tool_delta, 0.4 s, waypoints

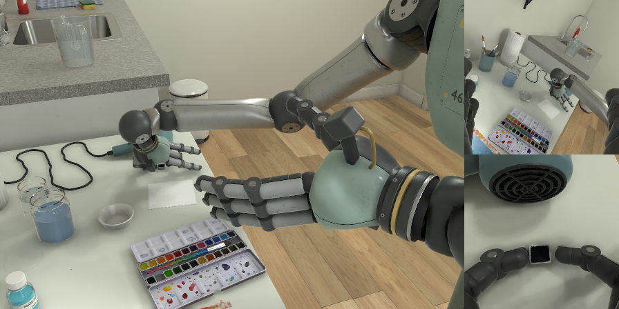R -194 624 998, 10 81 58, 99 -14 3, 23, tips 0 -21 129, 23 102 129, 0 20 130, -23 100 132. L 30 229 398, -73 7 68, 61 -37 70, 126, tips 0 76 145, 23 -74 147, 0 -74 147, -23 -74 147. Camera 630, 0 51 86, 100 0 0

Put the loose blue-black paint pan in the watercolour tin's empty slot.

R501500497505500503499t500502500i500501499m500498500r500503497 L500500500
